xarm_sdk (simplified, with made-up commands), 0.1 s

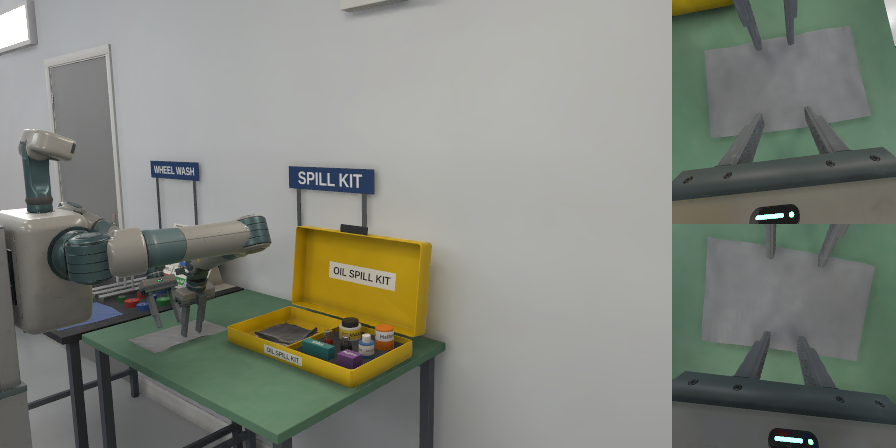R 522 50 34, 0 26 -97, 100 0 0, 46. L 523 192 34, 0 -42 -91, -100 0 0, 70. Base. Camera -503 -1559 697, 73 66 -16, 67 -74 -1
right.set_servo_cartesian([522.4, 49.6, 33.9, -179.8, -14.9, 90.0])
right.set_gripper_position(308)
left.set_servo_cartesian([523.0, 192.2, 34.1, 180.0, -25.1, -90.0])
left.set_gripper_position(464)
base.move(0.0, 0.0, 0.0)

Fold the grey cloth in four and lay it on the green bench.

right.set_servo_cartesian([522.7, 51.6, 22.9, -180.0, -14.9, 90.0])
left.set_servo_cartesian([522.9, 187.2, 24.0, 180.1, -25.1, -90.0])
